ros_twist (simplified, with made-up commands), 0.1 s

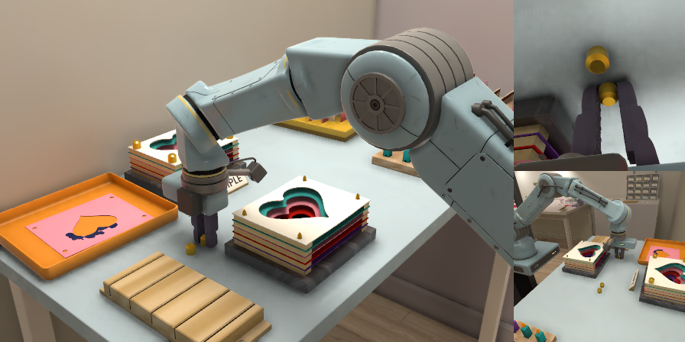R 703 -34 814, 0 0 -100, 100 -2 0, 15. Base. Camera 172 467 1264, 59 -69 -42, -76 -65 -2

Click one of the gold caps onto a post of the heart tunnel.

twist: {linear: {x: -0.002, y: 0.000, z: 0.010}, angular: {x: 0.00, y: 0.00, z: 0.00}}
gripper: {position: 0.000}
cmd_vel: {linear: {x: 0.000, y: 0.000}, angular: {z: 0.00}}
